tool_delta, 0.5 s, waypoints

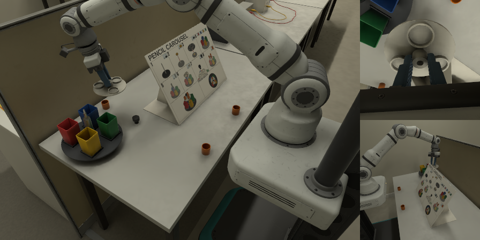R -266 508 796, 25 97 4, -14 0 99, 24. Base. Camera 703, 0 66 75, 100 1 0

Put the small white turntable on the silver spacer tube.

R522457476503500511494 B500500500
